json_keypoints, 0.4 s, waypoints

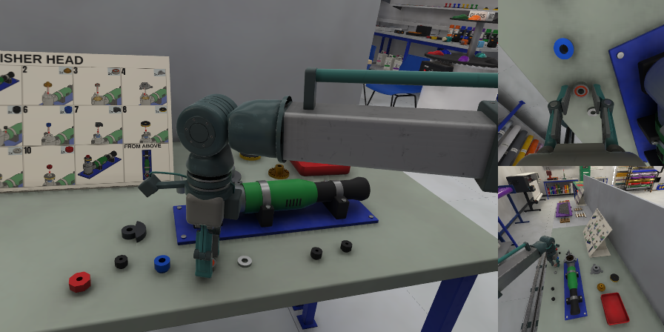R 777 -439 20, 0 0 -100, -38 -93 0, 39. Base. Camera 846 -5 403, -25 -86 -44, -97 25 7
{"arm": {"points": [777.1, -439.4, 140.0, 788.0, -412.1, 20.1, 766.0, -466.4, 20.0]}, "base": [0.0, 0.0, 0.000]}

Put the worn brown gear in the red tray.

{"arm": {"points": [775.0, -453.2, 285.2, 784.7, -429.2, 165.2, 765.3, -476.9, 165.2]}, "base": [-0.2, 0.0, 0.000]}
